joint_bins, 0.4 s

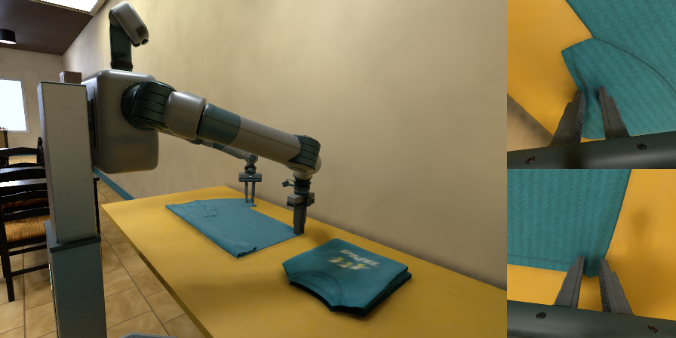R joints 72 32 -96 73 -101 71 -47, 685 -245 814, 0 0 -100, 100 1 0, 24. L joints 76 15 -107 39 -83 66 -96, 779 216 815, 0 0 -100, -85 52 0, 24. Torso joints 800. Base. Camera -206 -978 1293, 63 75 -18, 77 -64 3

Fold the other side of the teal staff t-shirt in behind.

128 130 127 133 127 128 131 27 129 133 127 137 126 126 133 27 128 128 128 128
